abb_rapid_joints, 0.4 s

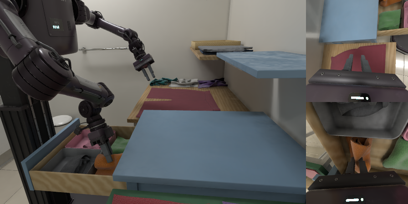R joints 47 23 -107 97 -73 -69 -14, 312 -120 76, 38 -26 -89, -3 96 -29, 12. L joints 92 102 -117 122 -35 4 9, 412 325 298, 45 -42 -79, -87 0 -50, 24. Torso joints 794. Base. Camera 574 -691 510, -14 93 -33, 99 14 -4
T_ROB_R: MoveAbsJ [47.1,22.7,-107.5,96.8,-73.2,-69.2,-14.0], vmax, fine, tool0;
T_ROB_R: g_MoveTo 12.3;
T_ROB_L: MoveAbsJ [92.1,101.8,-116.5,122.2,-34.9,3.9,8.8], vmax, fine, tool0;
T_ROB_L: g_MoveTo 23.8;
Set_torso [793.6];
Set_base [0.0,0.0,0.0];

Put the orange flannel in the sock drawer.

T_ROB_R: MoveAbsJ [43.2,15.4,-105.0,86.3,-76.7,-70.3,-12.7], vmax, fine, tool0;
T_ROB_R: g_MoveTo 8.8;
